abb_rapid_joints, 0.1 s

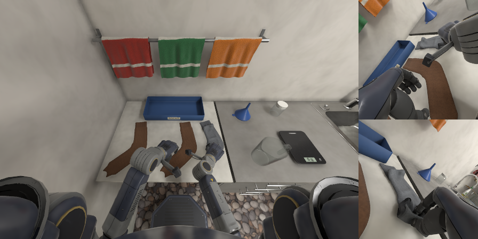R joints 21 -21 -37 98 -71 -55 79, 401 -200 301, 30 -24 -93, 72 -58 38, 3, tips 15 37 125, 20 54 127, 4 55 126, -13 48 122, -28 49 109. L joints 2 -13 -31 126 -4 -78 -5, 329 40 401, 0 0 -100, -87 50 0, 46, tips 15 -16 124, 21 -77 125, 4 -77 125, -12 -78 122, -28 -80 109. Torso joints 753. Base. Head 0 52. Camera 106 0 985, 62 0 -79, 0 -100 0
T_ROB_R: MoveAbsJ [20.8,-21.4,-36.9,98.2,-71.4,-55.3,79.1], vmax, fine, tool0;
T_ROB_R: g_MoveTo 2.9;
T_ROB_R: Set_thumb [14.6,36.6,125.3];
T_ROB_R: Set_index [20.3,53.9,126.5];
T_ROB_R: Set_middle [4.2,55.0,126.0];
T_ROB_R: Set_ring [-13.0,48.4,121.9];
T_ROB_R: Set_little [-28.0,49.1,109.4];
T_ROB_L: MoveAbsJ [2.0,-12.7,-30.6,126.3,-4.4,-78.2,-4.6], vmax, fine, tool0;
T_ROB_L: g_MoveTo 46.0;
T_ROB_L: Set_thumb [14.9,-16.2,124.3];
T_ROB_L: Set_index [20.9,-77.3,125.4];
T_ROB_L: Set_middle [4.0,-77.1,125.5];
T_ROB_L: Set_ring [-12.3,-77.9,121.5];
T_ROB_L: Set_little [-27.6,-80.0,109.3];
Set_torso [752.8];
Set_base [0.0,0.0,0.0];
Set_head [0.0,51.9];

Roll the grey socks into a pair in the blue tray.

T_ROB_R: MoveAbsJ [20.9,-21.3,-36.8,97.9,-71.2,-55.3,79.2], vmax, fine, tool0;
T_ROB_R: g_MoveTo 0.0;
T_ROB_R: Set_thumb [18.8,71.4,108.6];
T_ROB_R: Set_index [18.9,33.1,117.7];
T_ROB_R: Set_middle [4.9,45.4,121.3];
T_ROB_R: Set_ring [-12.7,48.2,121.9];
T_ROB_R: Set_little [-27.9,49.0,109.4];
T_ROB_L: MoveAbsJ [2.0,-12.6,-30.6,126.3,-4.3,-78.2,-4.5], vmax, fine, tool0;
T_ROB_L: g_MoveTo 46.3;
T_ROB_L: Set_thumb [14.8,-16.4,124.3];
T_ROB_L: Set_index [21.1,-77.4,125.0];
T_ROB_L: Set_middle [4.0,-77.2,124.8];
T_ROB_L: Set_ring [-12.2,-77.5,121.4];
T_ROB_L: Set_little [-27.0,-79.4,108.7];
Set_base [-0.1,-0.2,0.0];
